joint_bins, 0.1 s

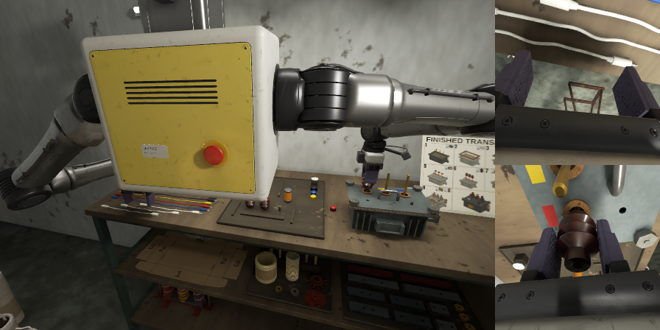R joints 72 74 -94 105 79 -71 -56, 438 -443 171, -1 -1 -100, -100 1 1, 42. L joints -18 53 -3 115 49 -86 21, 311 441 61, 0 0 -100, 0 -100 0, 94. Torso joints 463. Base. Camera -451 -207 573, 90 22 -38, 22 -97 -4

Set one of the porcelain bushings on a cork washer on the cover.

126 127 127 127 127 130 128 88 128 128 128 128 128 128 128 255 128 128 128 128
